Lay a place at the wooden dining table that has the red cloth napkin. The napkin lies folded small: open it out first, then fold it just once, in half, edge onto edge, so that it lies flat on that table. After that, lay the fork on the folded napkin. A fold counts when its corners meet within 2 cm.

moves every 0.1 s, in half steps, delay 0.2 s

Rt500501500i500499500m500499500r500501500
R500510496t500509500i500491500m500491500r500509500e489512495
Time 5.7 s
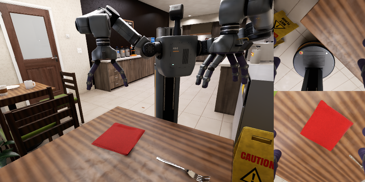C518 R463539410500600500599500517151t522413676i522587676m478587676r478413676e455446513 L586534387500600500401500483152t522588676i522412676m478412676r478588676e666483454

R496528489500498500500t500512500i500488500m500488500r500512500e473532487
R492548480500494500500t500510500i500489500m500489500r500511500e468540475 L500500500
R490566471500492500500t500507499i500490499m500490499r500510499
R490578466500490500500t500505500i500489500m500489500r500511500
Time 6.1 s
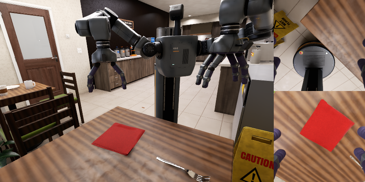C518 R463543408500600500598500518134t522423676i522577676m478577676r478423676e452450511 L586534387500600500401500483152t522588676i522412676m478412676r478588676e666483454

R491582469500490500500t500505500i500489500m500489500r500511500
R491582469497492501500t500507500i500488500m500488500r500512500
R490580466497492501500t500508500i500489500m500489500r500511500
R489578468499490502500t500509500i500489500m500489500r500511500
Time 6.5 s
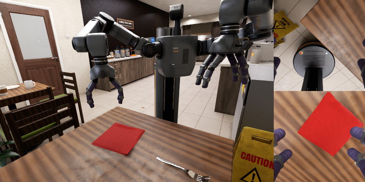C518 R460560401500600501597499525114t522431676i522563676m478563676r478437676e447458501 L586534387500600500401500483152t522588676i522412676m478412676r478588676e667483454

R490574471500488500500t500509500i500488500m500488500r500512500
R494562477498492499500t500509500i500488500m500488500r500512500
R496550485497496501500t500509500i500488500m500488500r500512500
R498542490t500509500i500488500m500488500r500512500
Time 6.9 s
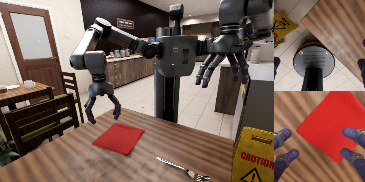C518 R458577395500600501595499532087t522442676i522549676m478549676r478451676e444468491 L586534387500600500401500483152t522588676i522412676m478412676r478588676e667483454

R497542492t500511500i500488500m500488500r500512500
R499542493t500512500i500494500m500494500r500506500
R499544497t500512500i500494500m500494500r500506500
R500542500t500512500i500496500m500496500r500504500
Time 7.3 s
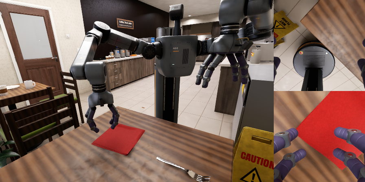C518 R457587392500600501594500533060t522455676i522535676m478535676r478465676e442474486 L586534387500600500401500483152t522588676i522412676m478412676r478588676e667483454

R502536501t500503499i500493498m500493498r500507498
R500524500t500512496i500478493m500478493r500522493
Rt500504499i500496499m500496499r500504499
Rt500512498i500488497m500488497r500512497
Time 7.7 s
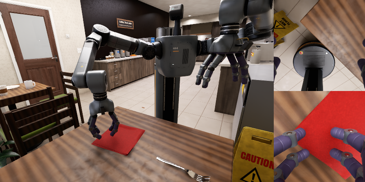C518 R457596392500600500594500533042t522467675i522527675m478527675r478473675e442478484 L586534387500600500401500483152t522588676i522412676m478412676r478588676e667483454

Rt500498503i500512504m500512504r500488504
Rt500496502
Rr500489503
R499502502t500498500
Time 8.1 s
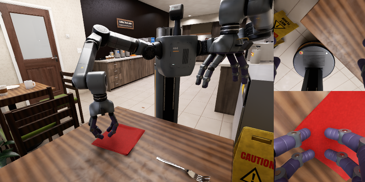C518 R457596392500600500594500533029t522474675i522522675m478522675r478478675e442479483 L586534387500600500401500483152t522588676i522412676m478412676r478588676e667483454

R498504504i500501500m500501500
R497504505
R498504504
R499506502
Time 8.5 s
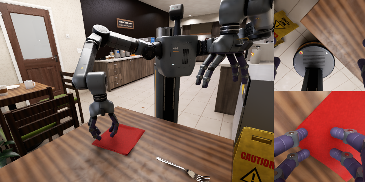C518 R457597392500600500594500533040t522470676i522529676m478529676r478471676e441479484 L586534387500600500401500483152t522588676i522412676m478412676r478588676e667483454

R500498500
hold
hold
hold
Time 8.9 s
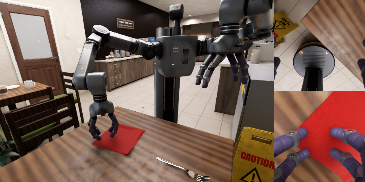C518 R456597393500600500594500533040t522470676i522529676m478529676r478471676e441479484 L586534387500600500401500483152t522588676i522412676m478412676r478588676e667483454

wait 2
R499502502
R500504500500498500500
R512504495498484499500
R523502489500466500500
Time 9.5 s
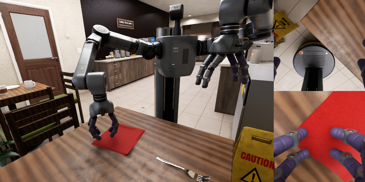C518 R456597393500600500594500533040t522470676i522529676m478529676r478471676e441479484 L586534387500600500401500483152t522588676i522412676m478412676r478588676e667483454

R537500485500450500500
R545498482500440500500
R551498483500436500500
R552498485500436500500
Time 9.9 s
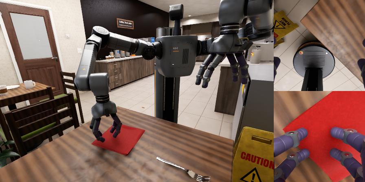C518 R461598391500600500584500554040t522470676i522529676m478529676r478471676e441481482 L586534387500600500401500483152t522588676i522412676m478412676r478588676e667483454

R555500492500436500500
R557500497498436499500
R560498500498438499500
R561498503498438499500
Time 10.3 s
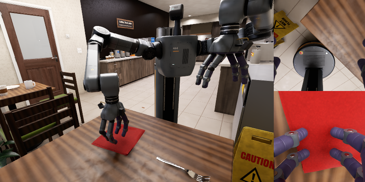C518 R472598387500600501548500588040t522470676i522529676m478529676r478471676e444481476 L586534387500600500401500483152t522588676i522412676m478412676r478588676e666483454

R563500508501436498500
R562500515501436498500
R560498518500436500500
R557498524500436500500
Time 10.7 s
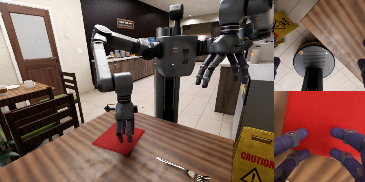C518 R486598388500600500501500600040t522470676i522529676m478529676r478471676e446480472 L586534387500600500401500483152t522588676i522412676m478412676r478588676e666483454

R557500528500438500500
R556500532501438498500
R554500535501436498500
R550500540501436498500
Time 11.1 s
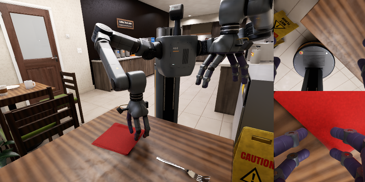C518 R499598393499600500454500589040t522470676i522529676m478529676r478471676e449478469 L586534387500600500401500483152t522588676i522412676m478412676r478588676e666483454

R545500544500436500500
R542498545498438499500
R540498546501438498500
R534500548501436498500e491510509
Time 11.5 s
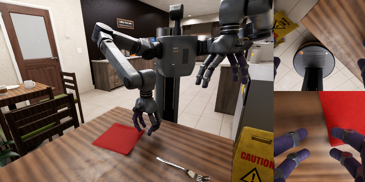C518 R510598402499600500417499556040t522470676i522529676m478529676r478471676e449478469 L586534387500600500401500483152t522588676i522412676m478412676r478588676e666483454

R527500549500436500500e487512514
R523500549500440500500
R517500542500452500500
R515500529502464501500
